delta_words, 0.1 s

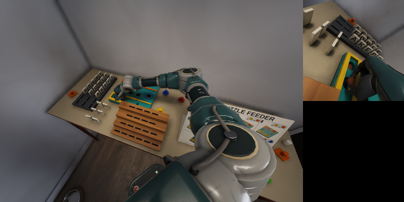R -215 633 482, 4 100 8, -88 0 48, 9, tips 15 30 124, 15 65 125, 7 45 65, -10 42 58, -22 41 53. Base. Head -34 54. Camera 690, 0 82 58, 100 0 0

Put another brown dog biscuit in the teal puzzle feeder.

R down 7 near 1 tipleft 1 close 9t501505499i501494498m500500500r500500500l500500500 B500500500 E501500
